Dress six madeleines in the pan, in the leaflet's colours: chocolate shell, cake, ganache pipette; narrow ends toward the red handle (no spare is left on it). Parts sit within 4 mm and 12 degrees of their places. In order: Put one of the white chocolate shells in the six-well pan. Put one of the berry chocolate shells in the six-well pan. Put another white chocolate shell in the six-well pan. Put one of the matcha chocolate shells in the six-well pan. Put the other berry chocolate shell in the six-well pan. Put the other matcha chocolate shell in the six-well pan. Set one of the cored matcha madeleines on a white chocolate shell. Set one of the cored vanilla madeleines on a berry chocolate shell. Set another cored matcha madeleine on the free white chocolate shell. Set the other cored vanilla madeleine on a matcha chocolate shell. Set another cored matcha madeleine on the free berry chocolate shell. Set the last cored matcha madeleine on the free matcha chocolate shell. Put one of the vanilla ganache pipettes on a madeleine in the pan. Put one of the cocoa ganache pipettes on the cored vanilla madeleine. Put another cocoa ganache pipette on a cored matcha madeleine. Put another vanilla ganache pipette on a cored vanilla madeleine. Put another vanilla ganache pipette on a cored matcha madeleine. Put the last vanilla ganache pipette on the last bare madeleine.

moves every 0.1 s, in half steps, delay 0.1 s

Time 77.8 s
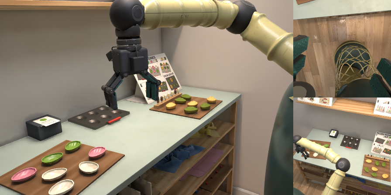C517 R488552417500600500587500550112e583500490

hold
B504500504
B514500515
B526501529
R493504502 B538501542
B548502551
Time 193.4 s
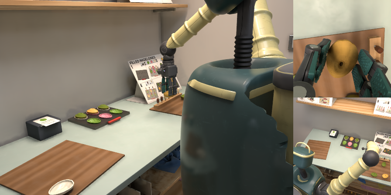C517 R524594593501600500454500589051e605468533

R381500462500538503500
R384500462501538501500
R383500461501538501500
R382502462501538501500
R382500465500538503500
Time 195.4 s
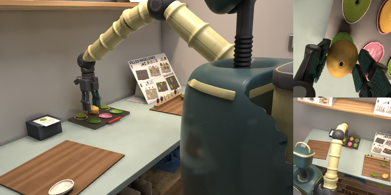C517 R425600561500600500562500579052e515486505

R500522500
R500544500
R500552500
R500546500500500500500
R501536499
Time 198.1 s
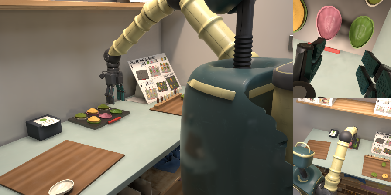C517 R457598581500600500564501577067e535476516

R601498562501504499500
R601500559
R605498564500504500500
R604498562
R599498561500504497500
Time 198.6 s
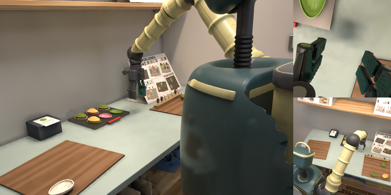C517 R483598597499600500567500575067e553473525

R599500561500504497500
R601500562501504499500
R604498562501504499500
R604498562501504499500
R601498562500504500500
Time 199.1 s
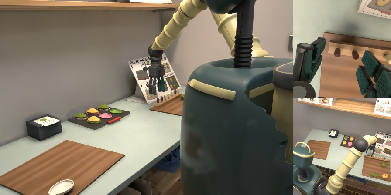C517 R514598616500600500570500572067e570473533

R602498564500504500500
R604500562501504499500
R601502559501504499500
R595504557
R581512549501502499500
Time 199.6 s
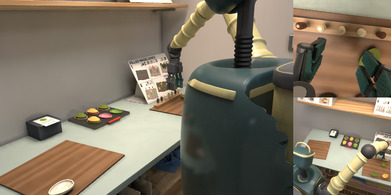C517 R542598633499600500572501569067e586477541

R563520538501504499500
R539516526e525518518
R523510513
R510506504
hold
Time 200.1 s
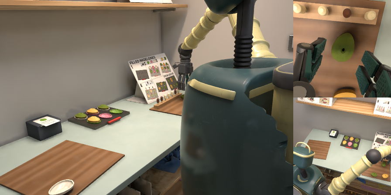C517 R558602643500600500574500568067e595482547

hold
hold
hold
R500498500
hold
R499496499
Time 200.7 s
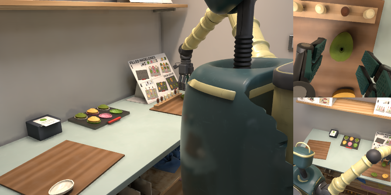C517 R558603643500600500574500568067e595482547

hold
hold
hold
R501516496500502500500
R503534494
R503546494500502500500
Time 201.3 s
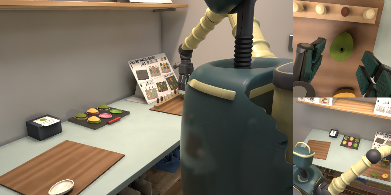C517 R558603643500600500574500567067e595482547

R501546496
R500536497
R499524499
R499514499
R500508500
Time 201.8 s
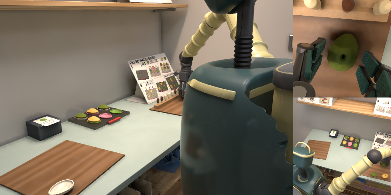C517 R558614642500600500575500567067e593486551

hold
hold
R499498499500500500482
hold
hold
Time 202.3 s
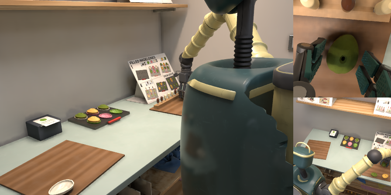C517 R558616642500600500575500567067e593487551

hold
hold
hold
R500500497500500500496e513504504
Re536510509
Re551516513
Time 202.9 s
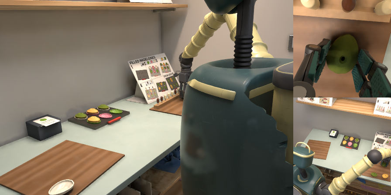C517 R558616642500600500575500567051e594487552

Re556518514
Re556520514
R500500500e556524514
Re556528514
Re556530514
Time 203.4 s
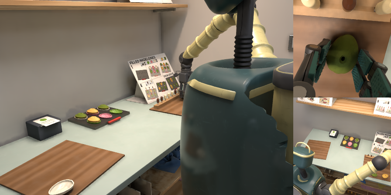C517 R558616642500600500575500567051e609492555

Re553530514
Re550532514
R499488499e536520506
R499472499e518500495
R491444495500504500500e505478486
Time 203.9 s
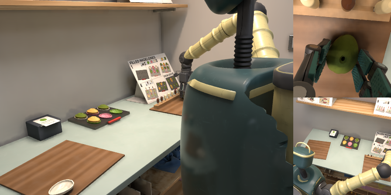C517 R558615642500600500575500567051e622499558

R481420488500512500500e495464476
R455418477500528500500
R430434461499544499500
R402456449499560499500
R389478442500572500500e400448469
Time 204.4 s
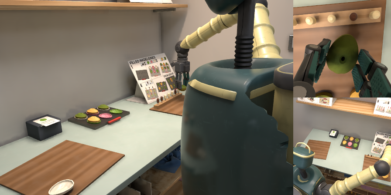C517 R549597637500600500587500550051e616488551

R387492440500578500500e392456466
R389498439500578500500e387462462
R389500439500576500500e384468459
R387500440501576501500e381474454
R386500440500578503500e380480450
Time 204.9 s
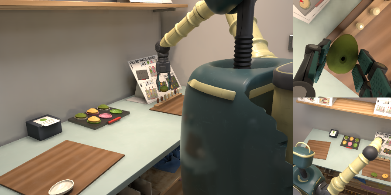C517 R519594621501600500598499480051e585476541

R388498441500578503500e381486445
R388498441500576500500e384492442
R387500440500576500500e385500438
R391500441501576501500e389506437
R392500442501576501500e399510438
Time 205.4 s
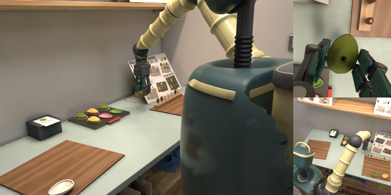C517 R488594604501600500559500419051e552473525

R392498442501574501500e408516443
R389500439499576501500
R388502441499578501500
R389506442501576501500
R405512449501572501500e434534457
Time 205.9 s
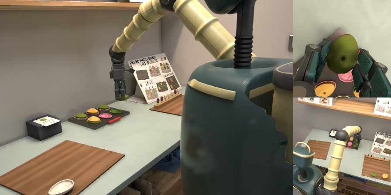C517 R457594588500600500489500401051e524479507

R424522458500566500500e466528492
R447522472499552501500e482520505
R468518484500532503500e492512506
R484508491501516501500e500504506
hold
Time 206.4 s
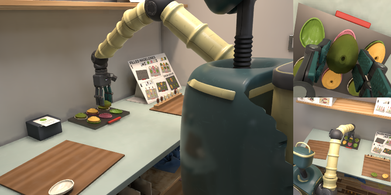C517 R438600578500600500440500420051e513486501

hold
hold
R500522500
R500544500
R499552501
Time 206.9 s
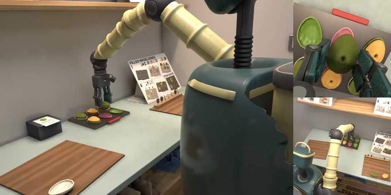C517 R438601578500600500438500422051e512487502

R500546500
R501536499
R501528499
R500518500
R500510500
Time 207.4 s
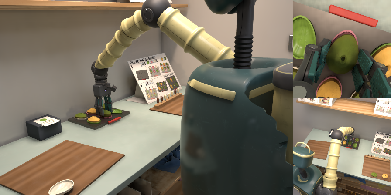C517 R438612578500600500438500422051e509492504

R501506499
R501504499500500500515
hold
hold
hold
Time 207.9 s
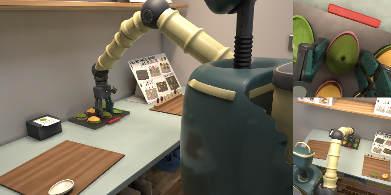C517 R438615578500600500438500422065e509493505

hold
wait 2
R499486499
R500470500
R508448500
R523436502500496500500e532460495
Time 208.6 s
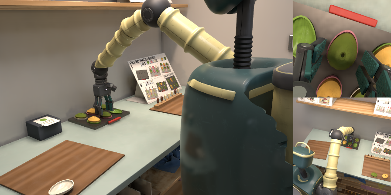C517 R438612578500600500438500422067e509492504

R554440507500488500500
R585452512500478500500
R605472514499470499500
R615484515499464499500
R618494515499460499500e593452533
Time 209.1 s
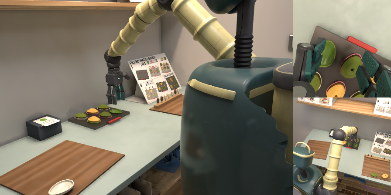C517 R458598580500600500454500411067e524477504

R621498515500460500500e597458537
R622500516499460499500e597464534
R619498514499460499500e596470530
R618500515499460499500e598472527
R621500515501460499500e600476528
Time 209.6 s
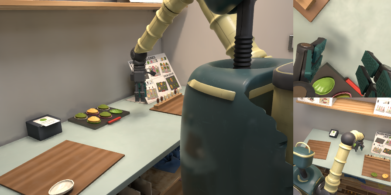C517 R491598585499600500491500400067e551466513

R619498514501462499500e603480525
R621498515499462499500
R621498515499460499500
R621500515500460497500e608492517
R618498515500462497500e609498515
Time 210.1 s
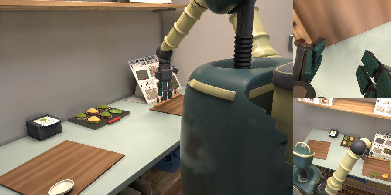C517 R524598589499600500529500404067e580461520

R619498516500462497500e611502511
R619498516500460497500
R621500515499460499500
R619502516500460500500e616516500
R615506515501462499500e609520498
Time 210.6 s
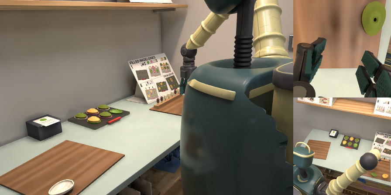C517 R557598593499600500563500422067e612462523

R598510513500466497500e591522500
R575516511500470497500e568522504
R548516507500478497500e541516503
R528512505500488497500e520510502
R513506501e506504503
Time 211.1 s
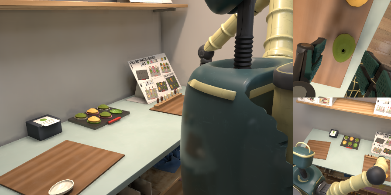C517 R578602596499600499582500442067e636468523

R503500500501498499500
hold
hold
R497516500
R496532499
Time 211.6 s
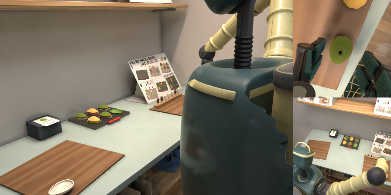C517 R579603596500600500583500444067e637468524

R494544497
R496546499e487514526
R499538499e492514523
R500526500e495510514
R500514497
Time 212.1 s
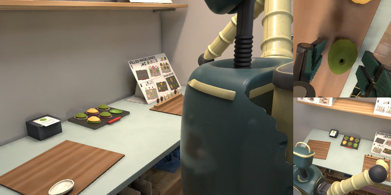C517 R578614596500600500583500444067e633471530

R499506499
R499502499
hold
hold
R500498500500500500482
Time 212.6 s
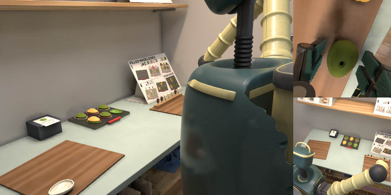C517 R578616596500600500583500444067e632472531

hold
R499500499
hold
hold
R500500500500500500496
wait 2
R500488500
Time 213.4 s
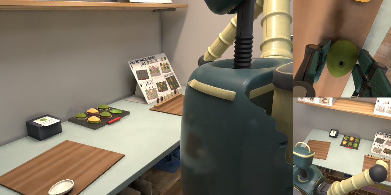C517 R578616596500600500583500444051e632472531

R499470499
R491444497500498500500e515482473
R480424498500494500500e515480467
R453422500500486500500e499482477
R424438499499478499500e482490496
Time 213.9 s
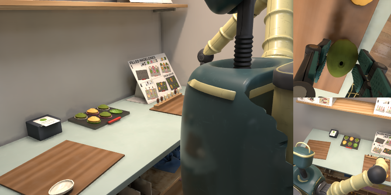C517 R576604596499600500584501446051e635469525

R400460499499470499500e462500517
R383480499500462500500e450510533
R378492498500460500500e442516541
R378498498500460503500e439520544
R377502499500460503500e438522543
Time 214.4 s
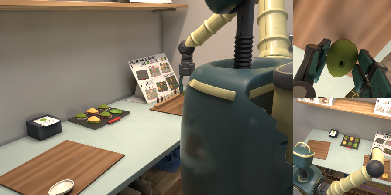C517 R549594595501600500596499472051e623469530

R378502498500460503500e432524540
R377500499500460503500e429526537
R377500499501458501500e426528537
R378500498501458501500e423530535
R375502498500460503500e420532532
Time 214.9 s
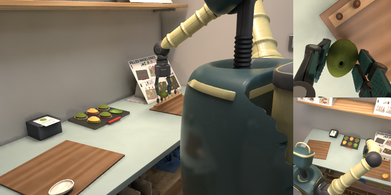C517 R516594595501600500599499511051e603475540

R375502498499460501500e417534529
R377502499500460503500e416536525
R378502498500460503500e417538521
R378500498501460501500e413542519
R383504499501460501500e413546517
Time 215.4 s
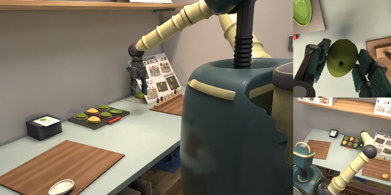C517 R482594594500600499588500547051e579485548

R387510500501460501500e416550514
R402518499500464503500
R424522499500470503500
R450520500501478501500
R473514499501486501500
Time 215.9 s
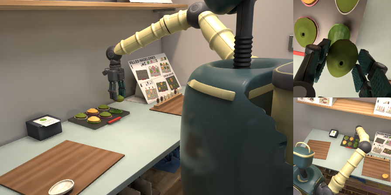C517 R456597594501600499569500573051e557497551

R489508500
hold
hold
hold
hold
hold
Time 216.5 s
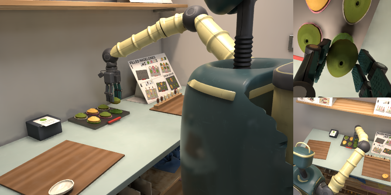C517 R450600594500600500562500579051e554500551

hold
R501500499
hold
R500500500
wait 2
R501522499
R503544497
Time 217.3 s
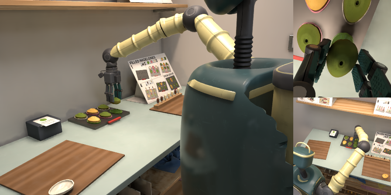C517 R451600594500600500562500578051e554500551

R501552499500502500500
R501546499e495520511
R500536497e497518511
R499528499
R500518500
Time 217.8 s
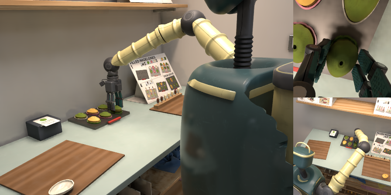C517 R451613594500600500563500578051e553505554

R500510500
R501504499
R500502497500500500515
R499502499
hold
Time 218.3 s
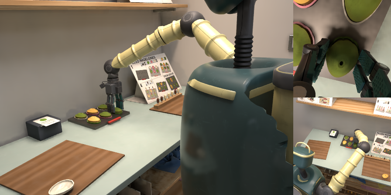C517 R451615594500600500563500578056e552506554

hold
hold
hold
R500484500
R503468500
R510446504
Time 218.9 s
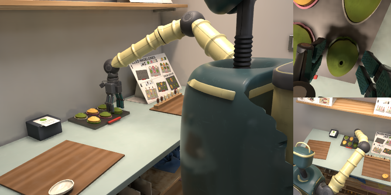C517 R451613594500600500563500578066e552505554

R523434511500500500464
R554438524500498500500e560472504
R585454539e581476513
R605474549500498500500e591482517
R610488552e592490519
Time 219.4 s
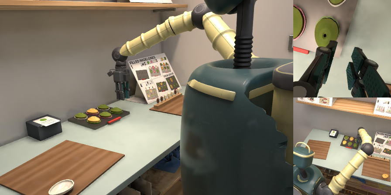C517 R465599600500600500562500579030e565498554

R612496553499496499500e594496517
R612498553e590500516
R615500553501498499500e591502512
R613500552501496499500e588506509
R612498551e587508507
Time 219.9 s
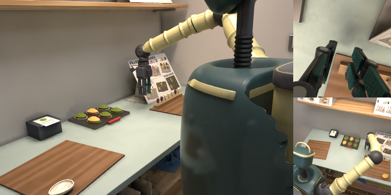C517 R496598615499600500559500580030e591497559

R605498549499498499500e579510506
R593502544499496499500e568512504
R575506535e552512503
R550506523e534510502
R527504512
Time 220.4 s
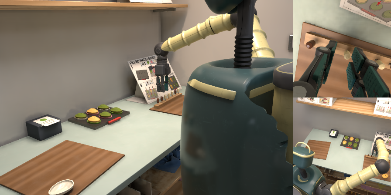C517 R521599627499600499557501582030e611500560

R513502504501500499500
hold
hold
hold
hold
hold
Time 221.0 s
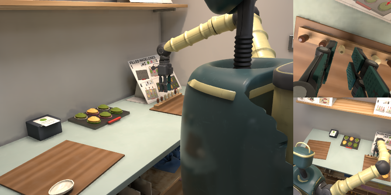C517 R524600628500600500557500582030e614500560

R497498497
hold
hold
hold
R499512499
R499524499500502500500
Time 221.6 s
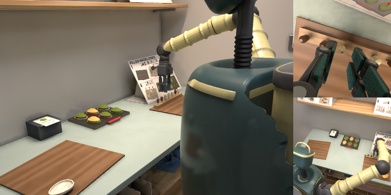C517 R524600628500600500557500582030e614500560

R499538499
R500542500
R500538500
R499526499e500514508
R499514499
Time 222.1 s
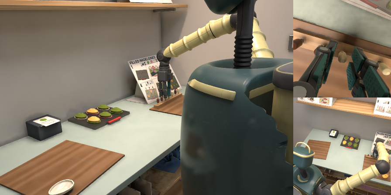C517 R524609628500600500558500582030e612503562

R500508500
hold
hold
R500498497500500500478
hold
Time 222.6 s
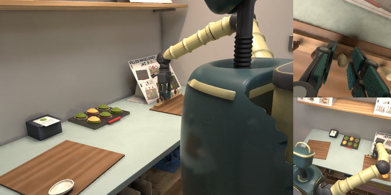C517 R524612628500600500558500582030e612505563

R500500500
hold
hold
hold
R499486499
R499468499
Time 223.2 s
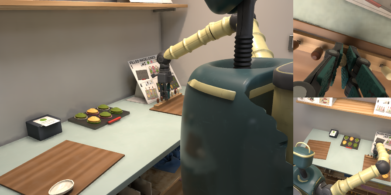C517 R524612628500600500558500582010e612505563

R497442497
R489424495e505474483
R463426484e484474485
R434442474e459474488
R406462463500502500500e432478491
